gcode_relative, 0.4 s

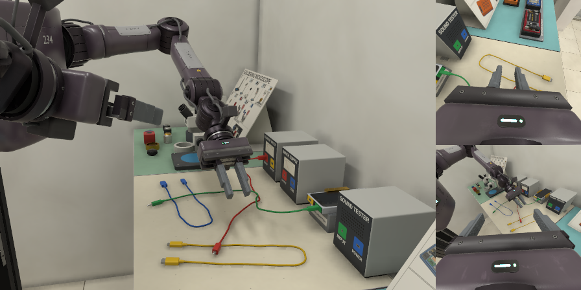R 396 -258 337, 20 92 -34, 97 -24 -7, 110. L 537 3 116, 37 -71 -59, -89 -46 -1, 28. Base. Camera 590 -699 433, -13 95 -30, 99 13 0

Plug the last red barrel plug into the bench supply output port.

T1 G91 G1 X0.3 Y-0.3 Z-0.2
T2 G91 G1 X-23.3 Y-19.3 Z-30.7 A0.5 B0.5 C-23.1 S27.7
